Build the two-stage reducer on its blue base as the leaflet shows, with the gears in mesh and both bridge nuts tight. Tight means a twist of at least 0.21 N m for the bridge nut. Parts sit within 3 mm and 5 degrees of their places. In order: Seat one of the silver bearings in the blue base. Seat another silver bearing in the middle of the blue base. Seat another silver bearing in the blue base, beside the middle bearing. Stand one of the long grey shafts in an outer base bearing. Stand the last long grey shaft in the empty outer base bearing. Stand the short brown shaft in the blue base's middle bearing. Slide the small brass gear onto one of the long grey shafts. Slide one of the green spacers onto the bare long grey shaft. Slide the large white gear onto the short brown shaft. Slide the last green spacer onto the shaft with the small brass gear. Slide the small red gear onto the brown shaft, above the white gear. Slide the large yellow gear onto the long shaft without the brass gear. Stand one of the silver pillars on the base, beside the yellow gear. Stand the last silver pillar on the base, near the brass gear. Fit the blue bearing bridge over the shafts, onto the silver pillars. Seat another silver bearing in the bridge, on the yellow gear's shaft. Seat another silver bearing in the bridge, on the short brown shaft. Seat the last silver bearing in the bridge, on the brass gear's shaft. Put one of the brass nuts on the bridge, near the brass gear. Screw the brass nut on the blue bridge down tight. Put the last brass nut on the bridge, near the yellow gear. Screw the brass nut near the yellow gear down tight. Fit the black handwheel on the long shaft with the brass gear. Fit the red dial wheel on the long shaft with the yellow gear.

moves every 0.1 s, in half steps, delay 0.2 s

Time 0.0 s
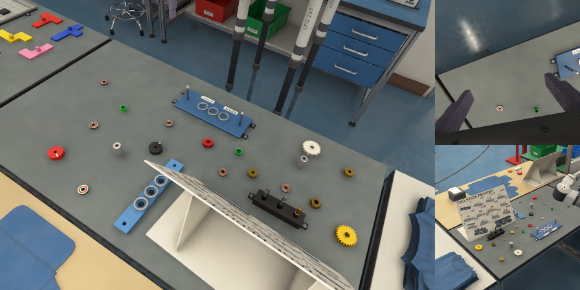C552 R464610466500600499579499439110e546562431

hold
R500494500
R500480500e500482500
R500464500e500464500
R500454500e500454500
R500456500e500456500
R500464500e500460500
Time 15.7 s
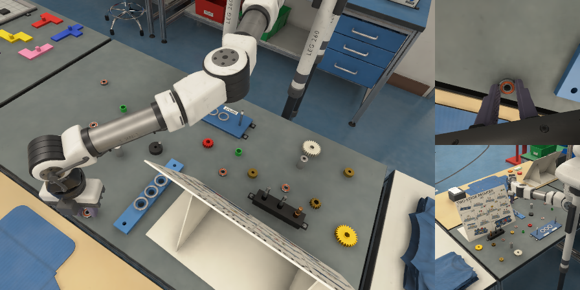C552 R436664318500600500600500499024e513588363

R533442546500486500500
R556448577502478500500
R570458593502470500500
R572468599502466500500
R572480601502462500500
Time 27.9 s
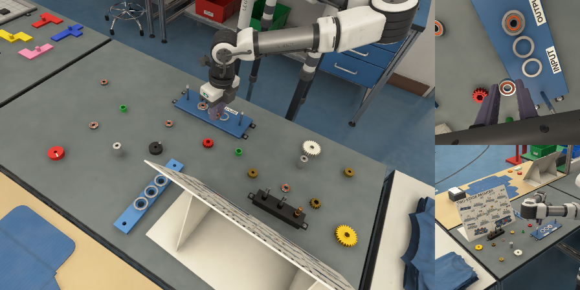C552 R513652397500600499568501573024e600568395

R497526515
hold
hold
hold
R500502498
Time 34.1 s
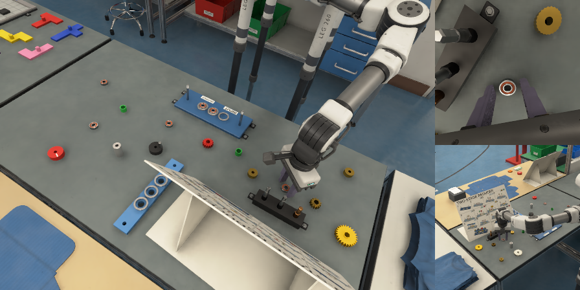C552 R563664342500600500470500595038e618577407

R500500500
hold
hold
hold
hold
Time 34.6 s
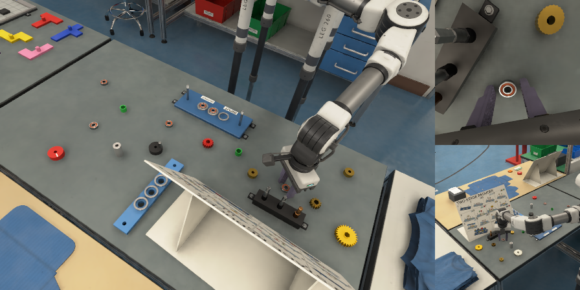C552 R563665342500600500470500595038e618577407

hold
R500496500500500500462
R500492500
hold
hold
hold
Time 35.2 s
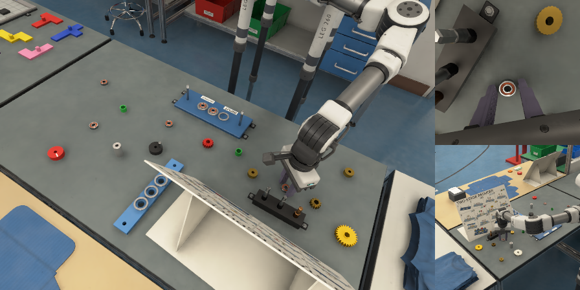C552 R563664342500600500470500595026e618577407

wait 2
R495478503
R486456509500504500500
R457448528500510500500
R425456550500518500500
R407468560500524500500
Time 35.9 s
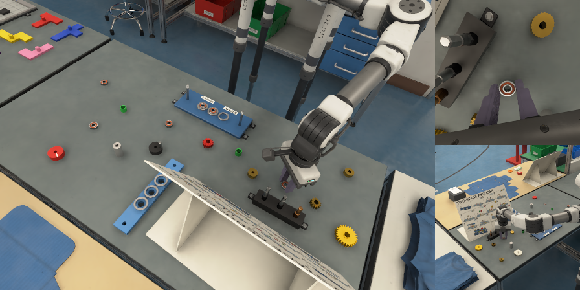C552 R562659343500600500471500596025e619574408

R404478565502526500500
R413488575502528500500
R421496588500530500500
R436500599500532502500
R450500606500530502500
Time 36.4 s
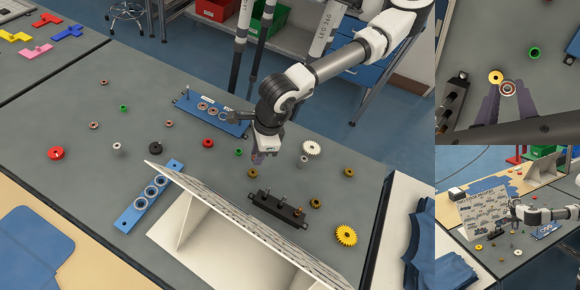C552 R539651359501600500493500600025e613568404

R459500610502528500500e495502495
R464500613502528500500e490502492
R464504613502526500500
R468510604500520500500
R479524568500514500500
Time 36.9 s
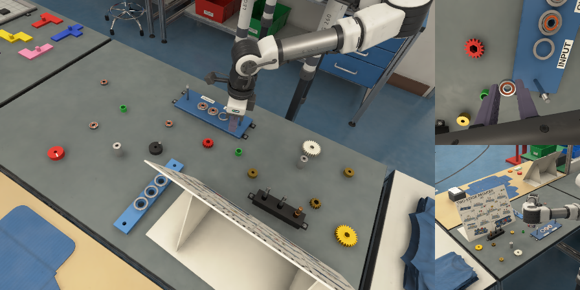C552 R525651388500600500521500598025e610567402

R489534531
R496524509502502502500
hold
hold
R500500500
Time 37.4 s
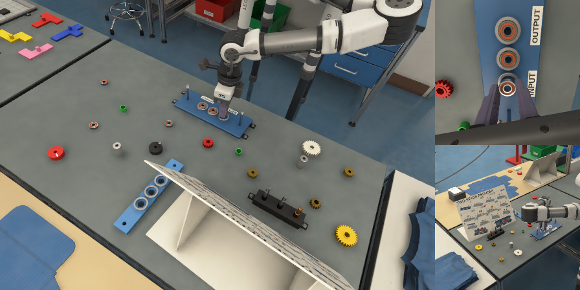C552 R520657404500600500531500595025e605570398

hold
R502504500
R502506500
R502508502
R500508502
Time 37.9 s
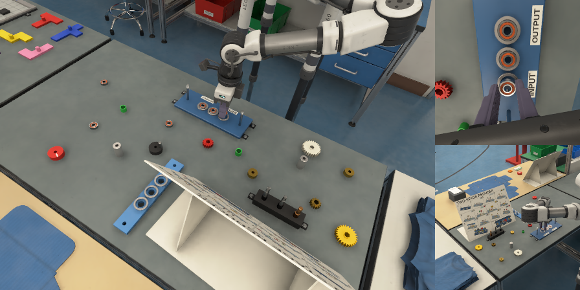C552 R520658404500600500532500595025e605570398

R500508500
R500508500
R500508500
R500508500
R500508500
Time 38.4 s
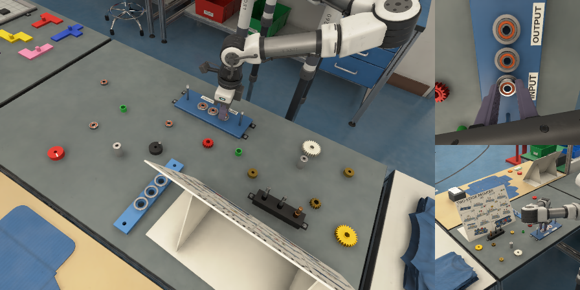C552 R520660404500600500532500595025e605571398

R500508500
R500506500
R500500500
hold
hold
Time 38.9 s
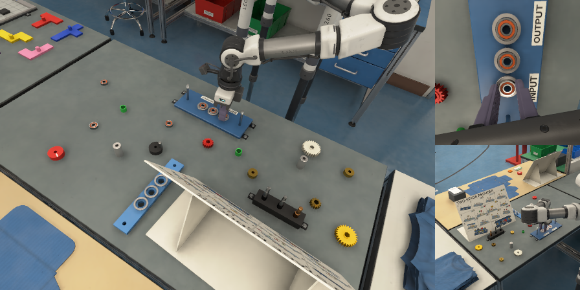C552 R520661404500600500532500595025e605572398

hold
hold
hold
R500500500500500500511
hold
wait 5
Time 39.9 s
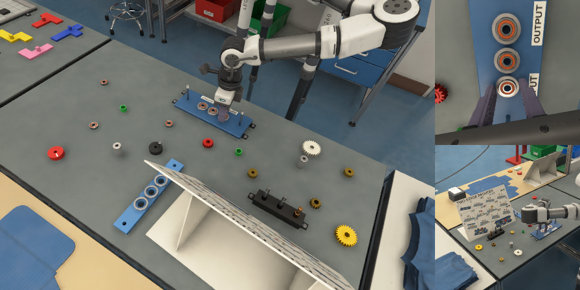C552 R520661404500600500532500595036e605572398

R502480498
R503452493500502500514
R511428469500504498500
R521414438500506498500
R529428409500508500500
R536454389500510500500
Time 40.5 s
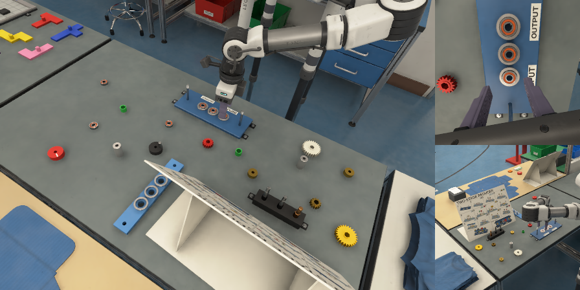C552 R521652401500600500533500594050e607565400

R542478378500510500500
R543492375500510500500
R548500376500510500500
R550502378498512500500
R554502379498512498500
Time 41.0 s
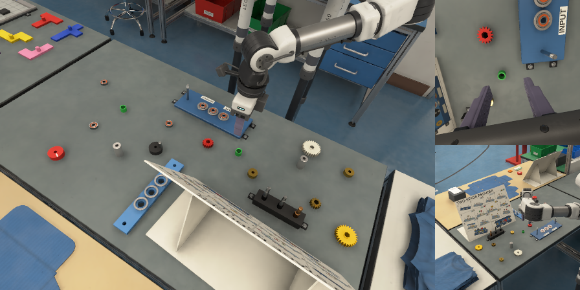C552 R531640372500600500541500591050e612561404

R559502382498510498500
R562500383498508500500
R563502387498508500500
R549506411498506498500
R531512440
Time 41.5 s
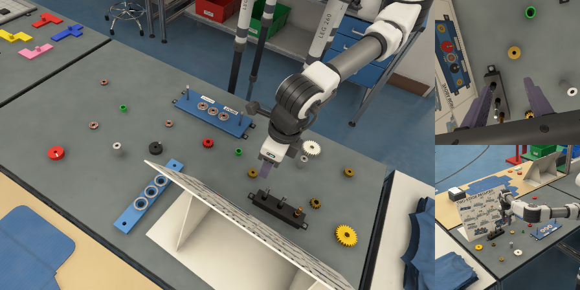C552 R547640339500600500550500587050e610565402

R516510470
hold
hold
hold
R500518498500500500475
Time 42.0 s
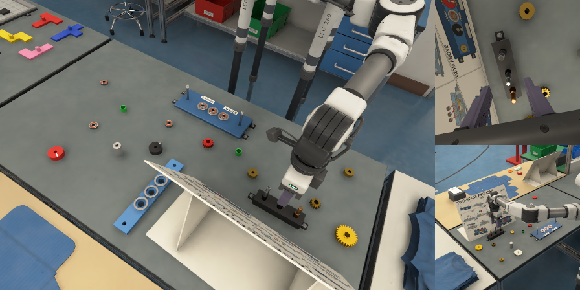C552 R555641325500600500552500585050e606569398

R502538500
R502552500
R502556500
R500550500
R500542502500498500500
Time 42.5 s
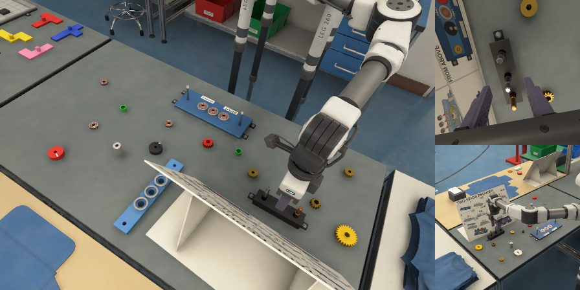C552 R555648325500600500552500585046e605572398

R500524500
R500510500
hold
hold
R500500500500500500475
